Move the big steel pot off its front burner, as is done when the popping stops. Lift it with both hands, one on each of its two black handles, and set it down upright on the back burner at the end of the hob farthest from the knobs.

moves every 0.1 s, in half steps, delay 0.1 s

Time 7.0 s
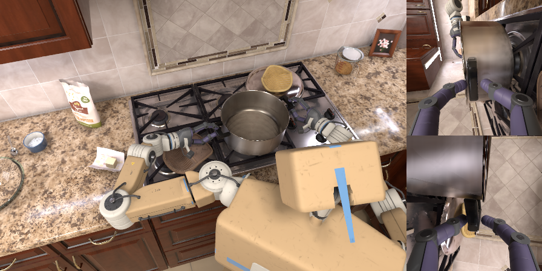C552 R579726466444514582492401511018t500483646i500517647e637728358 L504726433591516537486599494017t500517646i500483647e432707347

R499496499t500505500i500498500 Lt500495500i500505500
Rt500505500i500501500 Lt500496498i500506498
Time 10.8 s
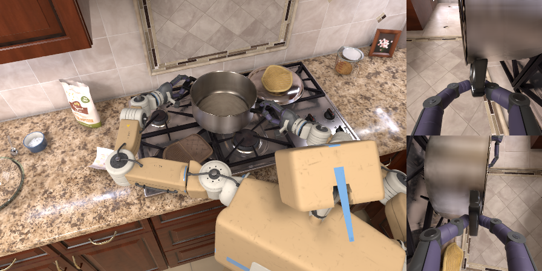C552 R546717450431514571490401510008t500488646i500512646e637715362 L475717491566515573490599488008t500514645i500489645e432702380

R473538484501496501500 L495538521501490501500
R483532488 L498530510
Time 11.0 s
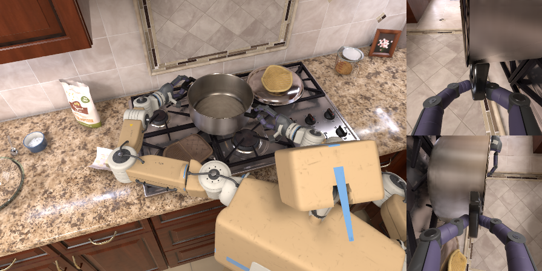C552 R543722449430514570490401510008t500487646i500512646e635719362 L475722494564515575490599489008t500514645i500489645e433703382

R494520491 L500520503
R499508493 L501510499
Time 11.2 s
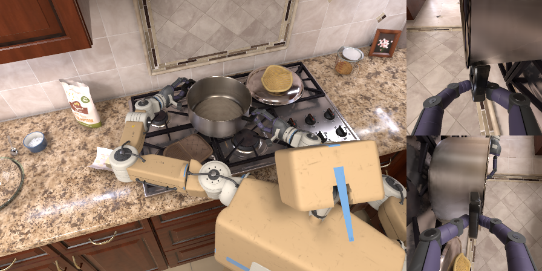C552 R542725449430514570491401510008t500487646i500512646e634720361 L475725495563515576490599489008t500514645i500489645e433703383

R502500493
hold
